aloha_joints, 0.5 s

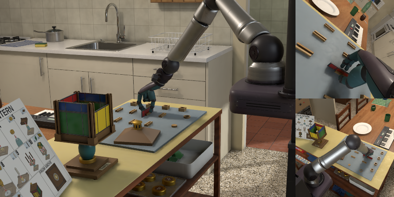R joints 38 60 22 89 -4 0 -28, 624 -172 895, 0 0 -100, 100 0 0, 20, tips 15 29 124, 24 65 126, 6 64 125, -10 40 66, -21 39 59. Torso joints 795. Base. Camera -282 1546 1460, 45 -86 -26, -89 -46 -3
[0.663, 1.053, 0.378, 1.561, -0.068, -0.008, -0.494, 0.21, 0.015, 0.029, 0.124, 0.024, 0.065, 0.126, 0.006, 0.064, 0.125, -0.010, 0.040, 0.066, -0.021, 0.039, 0.059, 0.795, 0.000, 0.000, 0.000]

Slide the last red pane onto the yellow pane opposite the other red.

[0.662, 1.052, 0.378, 1.560, -0.067, -0.007, -0.494, 0.05, 0.015, 0.037, 0.125, 0.024, 0.054, 0.126, 0.006, 0.056, 0.125, -0.010, 0.040, 0.066, -0.021, 0.039, 0.059, 0.795, 0.000, 0.000, 0.000]
